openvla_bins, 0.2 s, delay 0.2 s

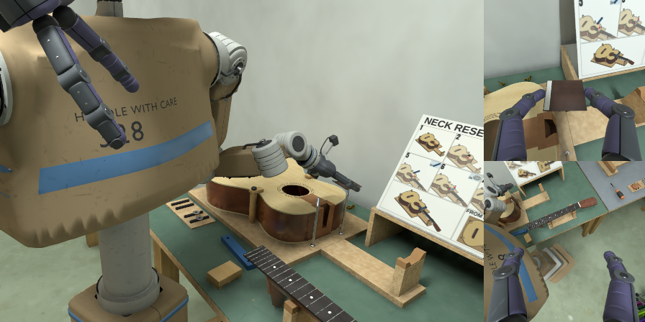R -120 -58 360, 48 72 49, 17 47 -86, 126, tips 0 -74 146, 0 74 147. L 294 60 1026, 75 43 51, 40 32 -86, 62, tips 0 40 146, 0 -38 147. Base. Camera 612, 4 -94 -35

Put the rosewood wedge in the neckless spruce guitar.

128 128 128 128 128 128 255 128 128 128 128 128 128 109 135 146 127 116 124 119 128 128 128 128 128 128 128 128 128
